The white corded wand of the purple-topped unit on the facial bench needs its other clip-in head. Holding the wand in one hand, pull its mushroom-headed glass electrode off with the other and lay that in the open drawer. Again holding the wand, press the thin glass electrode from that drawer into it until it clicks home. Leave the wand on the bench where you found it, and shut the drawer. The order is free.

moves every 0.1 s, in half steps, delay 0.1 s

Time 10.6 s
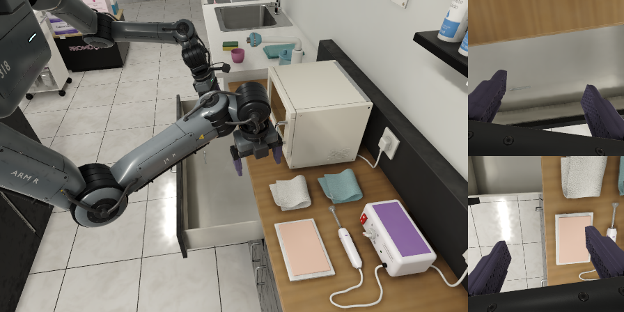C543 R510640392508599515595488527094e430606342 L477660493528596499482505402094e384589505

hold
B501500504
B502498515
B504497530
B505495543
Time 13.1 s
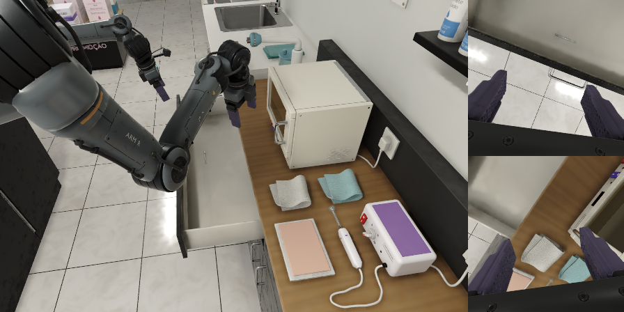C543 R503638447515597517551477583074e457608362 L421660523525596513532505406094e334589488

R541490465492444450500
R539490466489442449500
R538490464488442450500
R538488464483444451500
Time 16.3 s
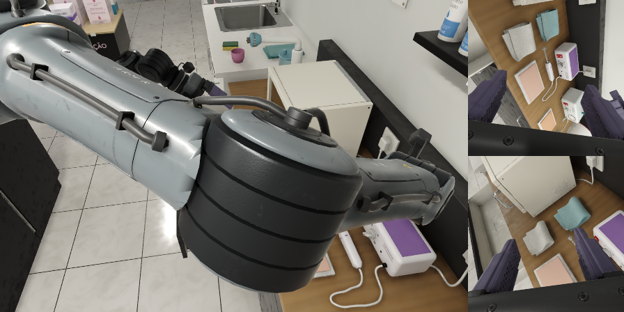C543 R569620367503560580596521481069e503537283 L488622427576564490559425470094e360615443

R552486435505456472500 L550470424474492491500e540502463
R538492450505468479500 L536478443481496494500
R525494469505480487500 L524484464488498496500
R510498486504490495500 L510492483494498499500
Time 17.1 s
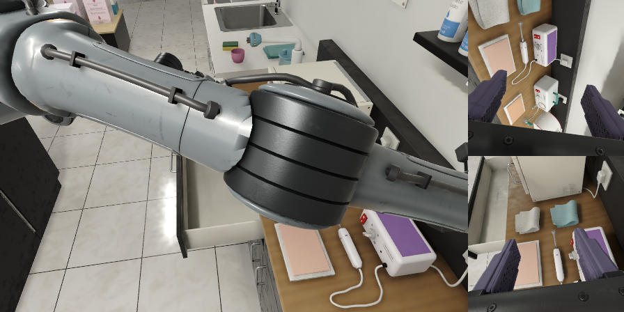C543 R579617352488557581599500514069e510538294 L498616411580557483556418488094e370615435

R500506500 L500504500
R500512500e499510498 L500514500e499512496
R500522500e498520497 L500524500e499526496
R500530500e498532497 L500530500e501534497
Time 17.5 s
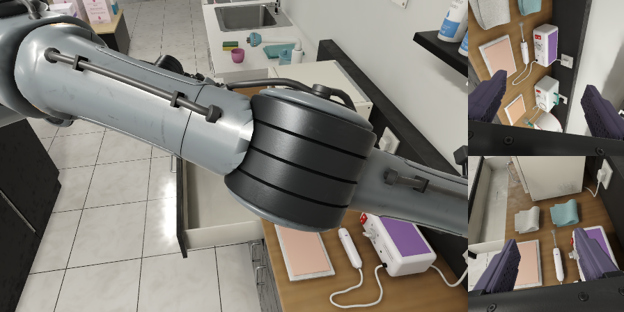C543 R579620352488557581599500514069e510541294 L498619411580557483556418488094e370618435

R500538500e499538498 L500536500e500538500
R500546500e500544500 L500546500e498540501
R500552500e499550503 L500554500e496540505
R500548500e500546500 L500546500e497540502
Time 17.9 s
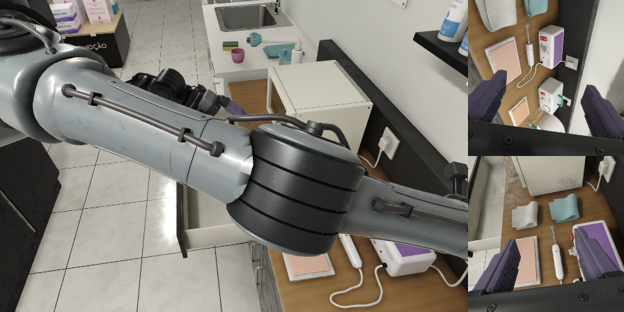C543 R579630352488557581599500514069e510551295 L498629411580557483556418488094e370627435

R500540500e499538498 L498538501e500540500
R502540499e499540498 L500542500e500540500
R500540500e499540498 L500542500e500540500
R498540501e499540498 L500540500e500540500
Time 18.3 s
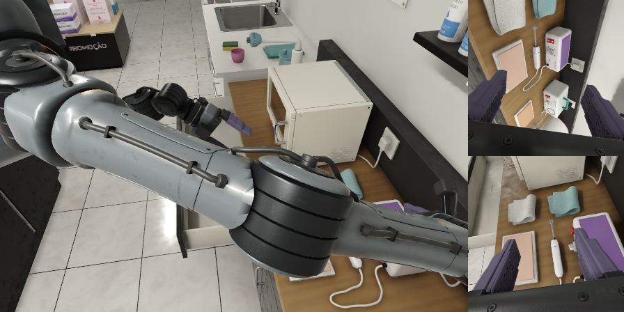C543 R579640352488557581599500514069e510560295 L498639412580557483556418488094e370636435

R500540500e499540498 L500540500e500540500
R502540499e499540498 L500540500e500540500
R500540500e500540500 L500540500e500540500
R501538502e499540498 L500538500e502540499
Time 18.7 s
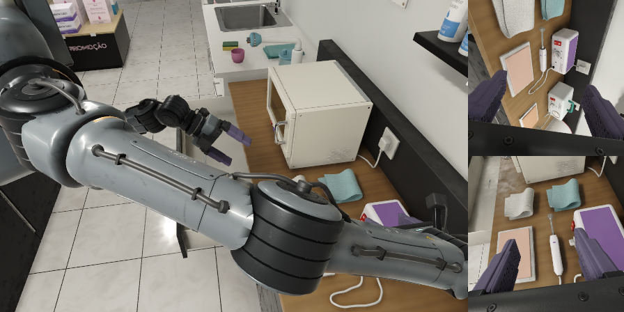C543 R579649352488557581599500514069e510569295 L498648412580557483556418488094e370645435

R500540500e499540498 L500540500e500540500
R500540500e499540498 L500538500e500540500
R500540500e499540498 L500540500e500540500
R500542500e499540498 L500540500e500540500
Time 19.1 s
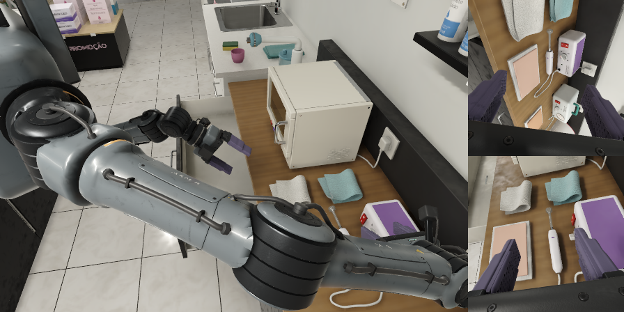C543 R579658352488557581599500514069e510578295 L498657412580557483556418488094e370654435

R500542500e499540498 L500540500e500540500
R500540500e499540498 L500540500e500540500
R500540500e499540498 L500542500e500540500
R500540500e499542498 L500542500e500540500
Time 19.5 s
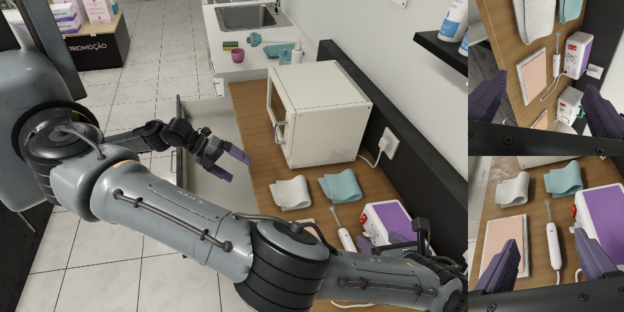C543 R579667352488557581599500514069e510587295 L498666412580557483556418488094e370663435

R500538500e499540498 L500540500e500540500
R502538499e499538498 L500538500e502540499
R502540499e499540498 L500538500e502540499
R500538500e499540498 L500538500e502540499
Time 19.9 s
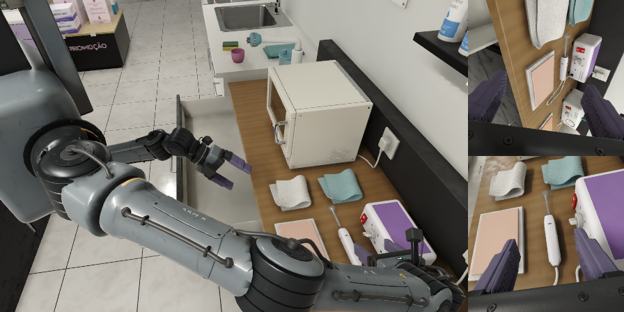C543 R579676352488557581599500514069e510597295 L498675412580557483556418488094e370672435

R498530501e498534494 L500530500e503540498
R500522500e498524494 L500520500e503532498
R502512499e499512498 L502512499e501516497
Re500504500 Le500502500
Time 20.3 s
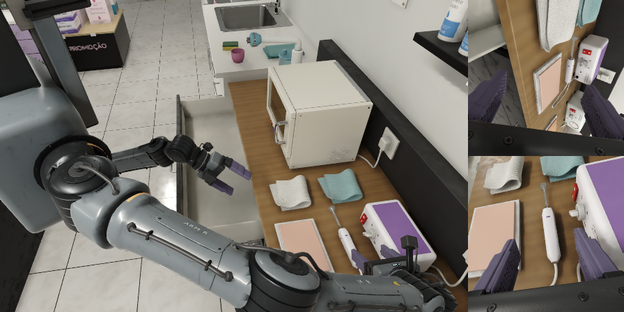C543 R579681352488557581599500514069e510602294 L498680411580557483556418488094e370679435

hold
hold
hold
hold
R497512514499500498496
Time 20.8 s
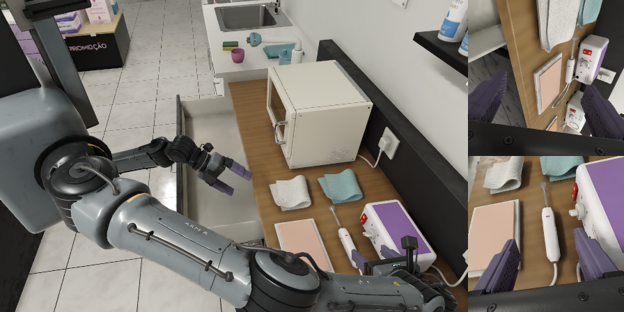C543 R579681352488557581599500514069e510602294 L498680411580557483556418488094e370679435

R496526529499500498486
R494542548
R494554558502500499480
R491556554
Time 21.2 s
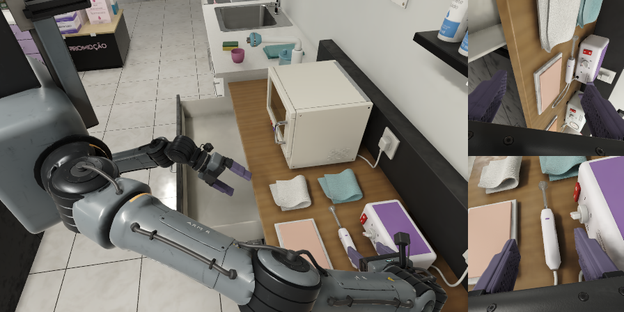C543 R578688360489558581599500514060e512607299 L498680411580557483556418488094e370679435

R493552543500500500495
R497548531
R499544523 L500500500
R497540517500502500500
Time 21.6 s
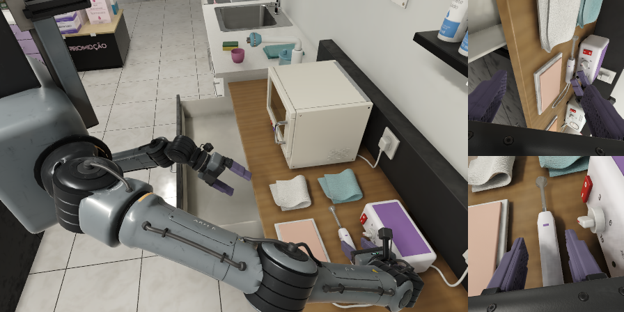C543 R577699369488557581599500515048e513616307 L498680411580557483556418488094e370679435

R498532511
R499518506
hold
hold
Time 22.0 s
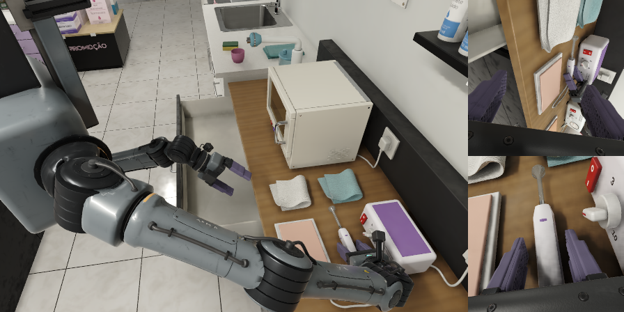C543 R577705371489557581599500514048e512619309 L498680412580557483556418488094e370679435

R502500499500500500460
R500500500500500500460
R498500501500500500460
R500500500
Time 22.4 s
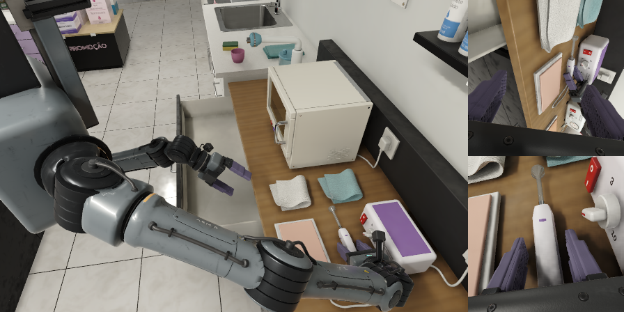C543 R577705371489557581599500514048e512619309 L498680412580557483556418488094e370679435

R502500499500500500460
R500500500500500500467
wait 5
R500498500
R500484500
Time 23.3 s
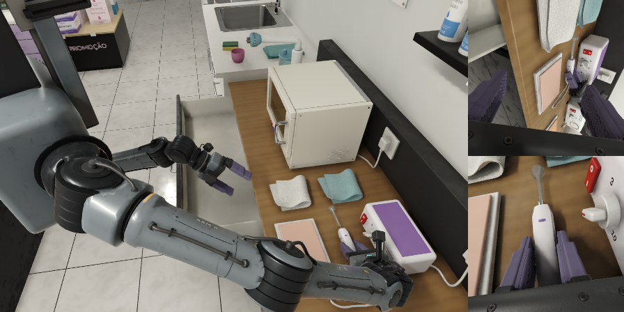C543 R577705371489557581599500514029e512619309 L498680411580557483556418488094e370679435

R499466498 L502500499500500500494
R495440496 L518494490
R485422496500502500500 L535490481500500500480
R462426487500510500500 L556484469
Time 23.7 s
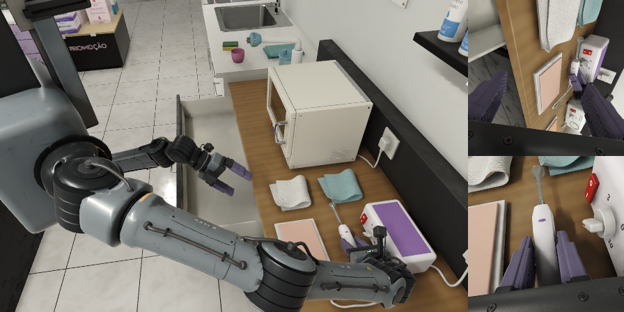C543 R576695371489558581599499513029e512608300 L500679410580557483556418488087e375678435

R438442480501516502500 L568480461
R450468483501512502500 L546486471e553486507
L515494490e525492526
R495498503 L502498503500500500484e512494535
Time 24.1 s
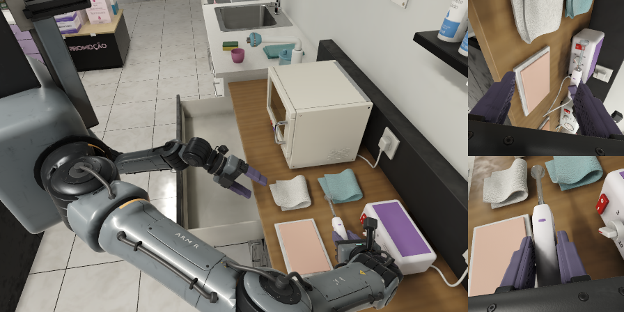C543 R566685367497558582600499504029e505601286 L511676403580557483556418488074e385676435

R467492494500510500500 L531490486e539486517
R429482474500522500500 L569482460500500500485e575472492
R412478463500526500500 L587478443e594458492
R412478468501526502500 L588480447502500499495e597448499
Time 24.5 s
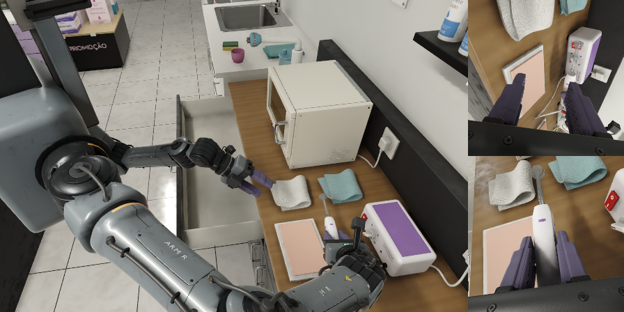C543 R556683365506558581600499494029e492599271 L522673398580558483556418488045e400670438

R430482483501520502500 L578492461e584446506
R453488488501512502500 L564508466e568450507
R475494493501506502500 L550516473e551458507
R492498496 L535518481e533472499
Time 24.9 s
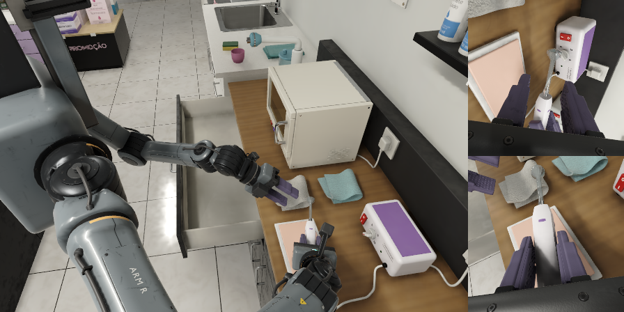C543 R542679361516557580598500481029e481598262 L538673389580557484556418487040e416658439

L518514490
L506506498
hold
R500500500500502500500 L500500500
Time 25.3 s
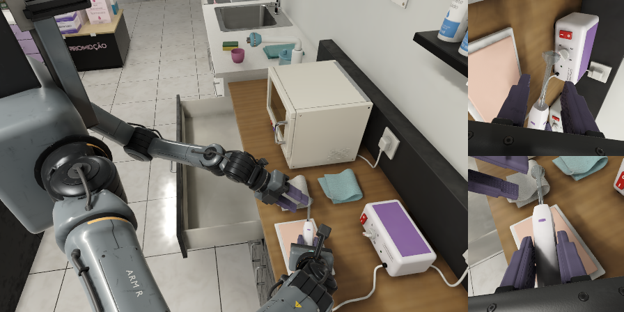C543 R542679361516557580598500480029e481598262 L541675387580557484556418487040e418657438

hold
hold
L514512495500500500493e514486503
L529520492500500500486e528472502
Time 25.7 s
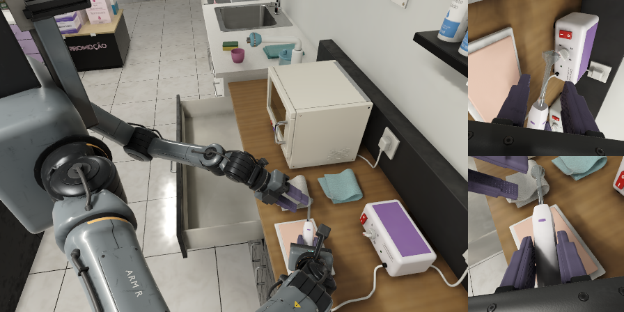C543 R542679361517557580598500480029e481598262 L541675387580557484556418487040e418657438

L534520493e532468500
R500498500 L528520495e528470498
L515512497
hold
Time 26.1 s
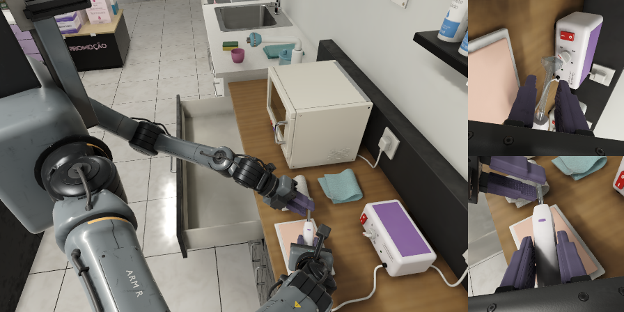C543 R542679361517557580598500480029e481598262 L548680385580557484556418487026e425650438

hold
L499500503501500502474
hold
hold
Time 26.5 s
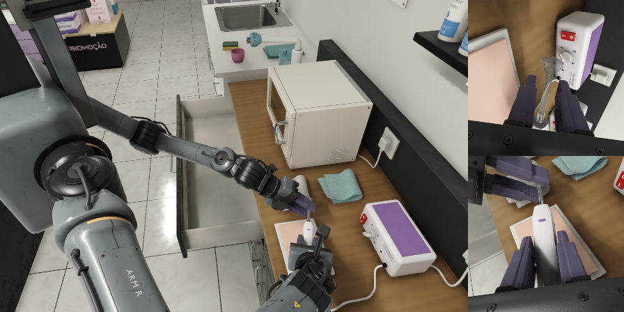C543 R542679361517557580598500480029e481598262 L548680385580558484556418487026e425650438

hold
hold
hold
hold
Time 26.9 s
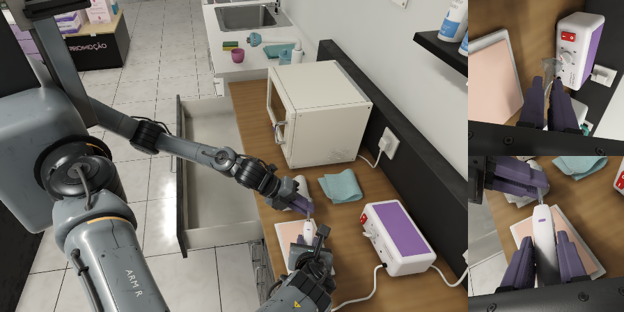C543 R542679361517557580598500480029e481598262 L548680385580558484556418487011e425649438

hold
L502500503
L505500511501500497500
L506500520
L504500524
L504498524
